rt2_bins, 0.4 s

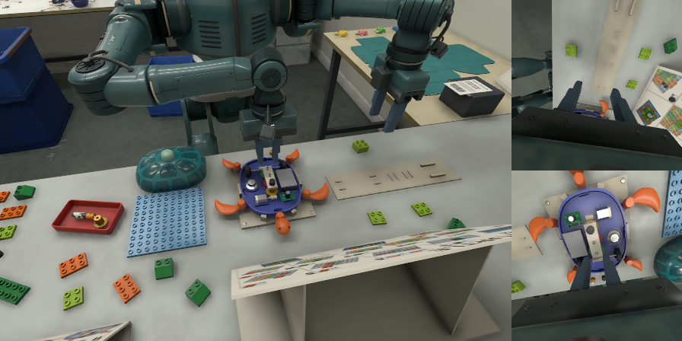R 427 -4 889, 0 1 -100, -9 -100 -1, 23. L 464 243 969, -1 0 -100, 100 -10 -1, 53. Base. Camera 874 -155 1316, -68 19 -71, 28 96 -2

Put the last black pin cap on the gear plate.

0 66 135 112 128 128 128 201 128 128 128 128 128 128 132 128 128 128
